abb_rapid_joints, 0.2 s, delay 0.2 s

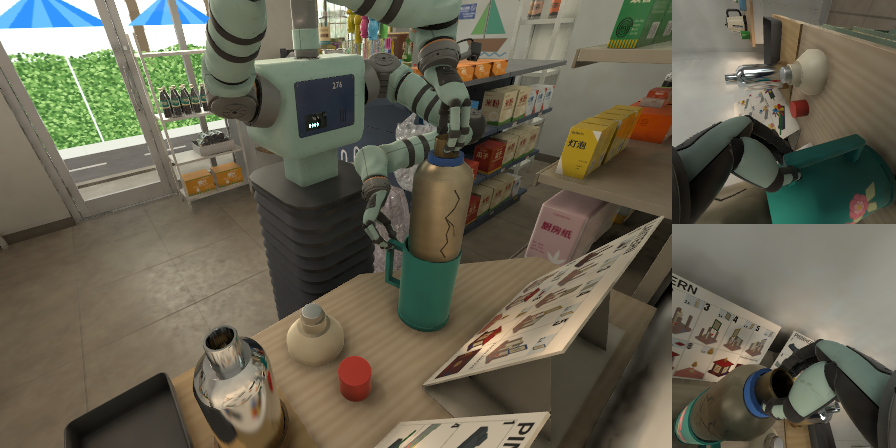R joints 127 39 -102 98 -119 103 -97, 465 -51 398, 0 0 -100, 81 -59 0, 33, tips 13 16 104, 18 62 105, 4 61 105. L joints 68 23 -88 118 34 -89 54, 378 -73 159, 69 15 -71, -22 98 0, 12, tips 12 -25 104, 18 -50 105, 3 -50 105. Torso joints 392. Base. Camera 746 -506 559, -68 52 -53, 63 78 -4
T_ROB_R: MoveAbsJ [127.1,38.7,-101.9,98.5,-118.8,103.3,-97.1], vmax, fine, tool0;
T_ROB_R: g_MoveTo 32.6;
T_ROB_R: Set_thumb [12.6,15.8,104.3];
T_ROB_R: Set_index [17.9,61.5,105.1];
T_ROB_R: Set_middle [3.8,60.6,105.3];
T_ROB_L: MoveAbsJ [68.3,23.1,-87.9,118.0,33.8,-88.9,54.3], vmax, fine, tool0;
T_ROB_L: g_MoveTo 12.2;
T_ROB_L: Set_thumb [12.1,-25.1,104.3];
T_ROB_L: Set_index [17.6,-49.7,105.4];
T_ROB_L: Set_middle [3.3,-50.1,105.1];
Set_torso [391.9];
Set_base [0.0,0.0,0.0];

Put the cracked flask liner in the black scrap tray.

T_ROB_R: MoveAbsJ [132.2,49.7,-102.1,102.1,-117.1,106.2,-106.9], vmax, fine, tool0;
T_ROB_R: g_MoveTo 18.0;
T_ROB_R: Set_thumb [15.8,46.5,94.3];
T_ROB_R: Set_index [16.9,41.6,99.1];
T_ROB_R: Set_middle [4.3,49.7,101.9];
T_ROB_L: MoveAbsJ [68.3,22.9,-88.0,117.7,33.8,-88.8,54.2], vmax, fine, tool0;
T_ROB_L: g_MoveTo 0.0;
T_ROB_L: Set_thumb [16.4,-62.6,84.3];
T_ROB_L: Set_index [15.9,-19.2,86.6];
T_ROB_L: Set_middle [3.9,-37.7,98.9];
